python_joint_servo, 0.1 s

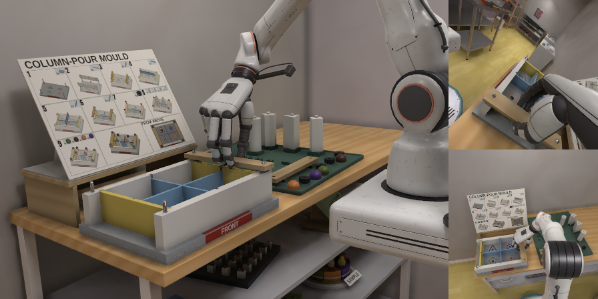R joints 12 17 113 19 78 -147, 509 41 119, 0 2 -100, -1 100 2, 34, tips 22 39 177, 34 95 179, 9 94 178, -14 61 79, -31 59 72. Torso joints 572. Base. Camera -218 1007 426, 60 -77 -23, -79 -61 -4
arm.servo_j([0.205, 0.294, 1.971, 0.333, 1.364, -2.561])
arm.gripper.move(0.034)
arm.move_thumb(0.022, 0.039, 0.177)
arm.move_index(0.034, 0.095, 0.179)
arm.move_middle(0.009, 0.094, 0.178)
arm.move_ring(-0.014, 0.061, 0.079)
arm.move_little(-0.031, 0.059, 0.072)
torso.move(0.572)
base.move(0.000, 0.000, 0.000)

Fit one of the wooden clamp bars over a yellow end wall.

arm.servo_j([0.204, 0.293, 1.975, 0.339, 1.357, -2.565])
arm.gripper.move(0.020)
arm.move_thumb(0.024, 0.062, 0.171)
arm.move_index(0.032, 0.082, 0.175)
arm.move_middle(0.009, 0.083, 0.174)
arm.move_ring(-0.014, 0.062, 0.079)
arm.move_little(-0.030, 0.059, 0.073)
